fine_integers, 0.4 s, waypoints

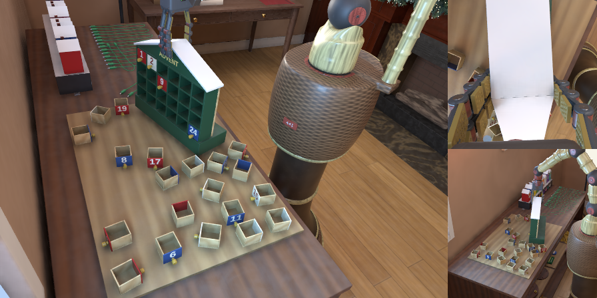R 471 -324 338, 0 1 -100, -100 -1 -1, 70. Camera 1095 444 778, -58 -48 -65, -70 70 11
47064,-32449,33751,-22312,22003,15,6954

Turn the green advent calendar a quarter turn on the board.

46255,-31290,34797,-25411,18589,253,5945
